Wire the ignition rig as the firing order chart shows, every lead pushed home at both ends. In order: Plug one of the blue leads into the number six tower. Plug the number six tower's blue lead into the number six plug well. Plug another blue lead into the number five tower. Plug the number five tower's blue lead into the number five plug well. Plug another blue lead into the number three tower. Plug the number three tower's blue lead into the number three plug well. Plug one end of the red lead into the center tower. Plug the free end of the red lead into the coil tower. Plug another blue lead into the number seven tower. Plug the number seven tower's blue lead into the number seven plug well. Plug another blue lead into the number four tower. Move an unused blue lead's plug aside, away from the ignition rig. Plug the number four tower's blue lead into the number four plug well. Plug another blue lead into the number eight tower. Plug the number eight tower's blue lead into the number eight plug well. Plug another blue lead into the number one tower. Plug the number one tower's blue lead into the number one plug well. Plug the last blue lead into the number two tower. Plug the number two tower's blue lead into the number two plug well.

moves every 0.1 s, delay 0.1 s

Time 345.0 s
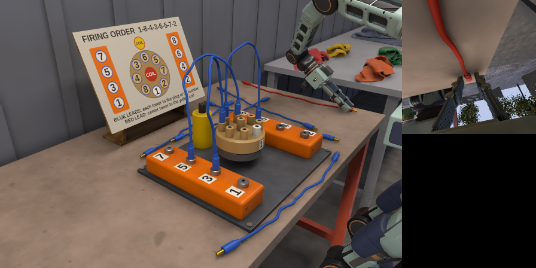C527 R640628555565562456556500583032e599526521

hold
hold
hold
hold
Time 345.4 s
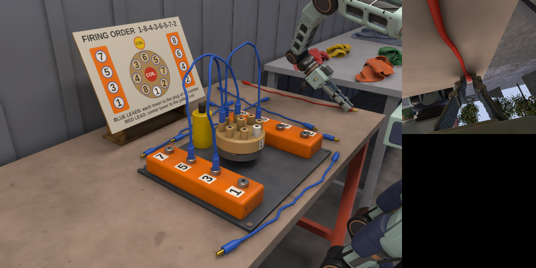C527 R640628555565562456556500583016e599526521

hold
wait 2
R497489495501501501500
R494476489501503501500
R490463484503505502500
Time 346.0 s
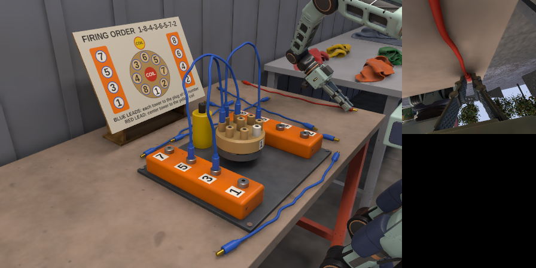C527 R639625553564563456557500582016e599520519

R487457480504508503500
R484453478504510503500
R484452477504511503500
R483452477505512503500
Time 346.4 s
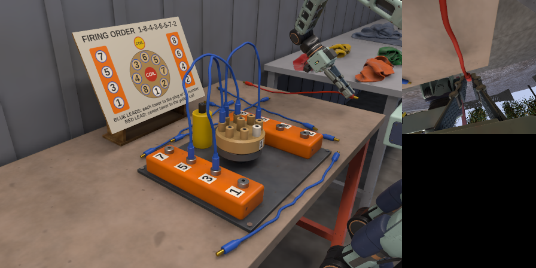C527 R634606545556569453566498575016e602500508

R483451477506512503500
R482452477506512503500
R481453477507512503500e514464465
R480454476507513502500
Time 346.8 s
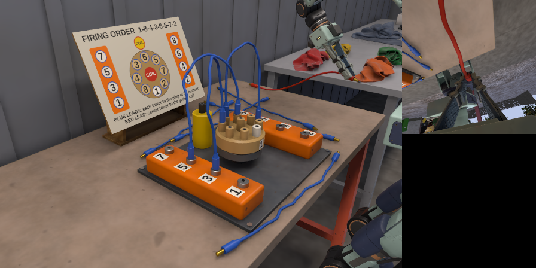C527 R627588536545575452577495564016e607486498

R478455474507514502500
R476458474508514501500
R474460474508514501500
R470463473509515501500
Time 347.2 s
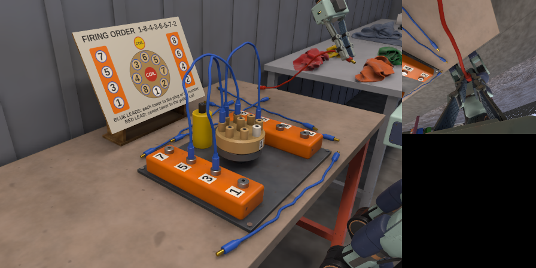C527 R618568525532583454588491546016e616472481

R468466472509515500500
R466468471510516499500
R464472471510516499500
R463476472510516499500
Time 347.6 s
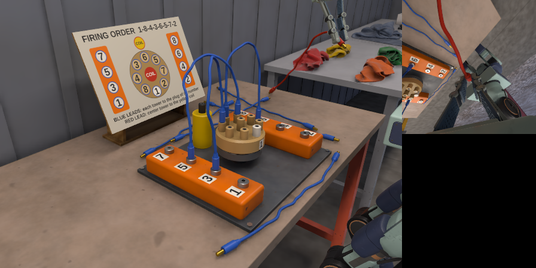C527 R602551510521590462597485520016e631462464

R461480472510516498500
R458484472511516497500
R456487471511515497500
R456491469512513497500
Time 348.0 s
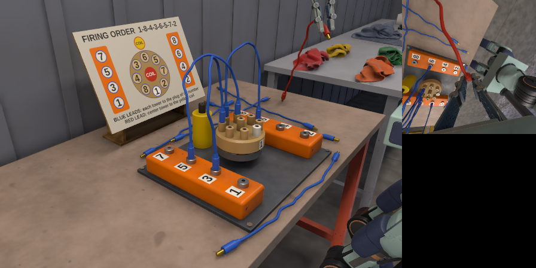C527 R585543498517595473598481495016e636460458

R457496468513511497500
R456502467515508498500
R457508467516504498500
R459513467516500499500
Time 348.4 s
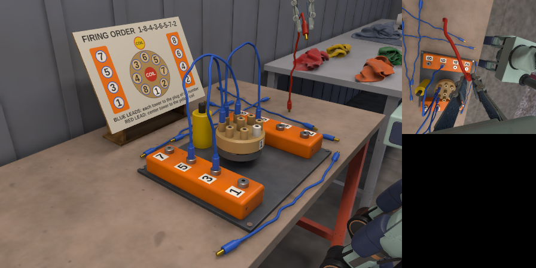C527 R566542483518598491595480477016e631461454

R461518467517497499500
R465522469517493500500
R469525471516490502500
R473527474515489503500e484508477
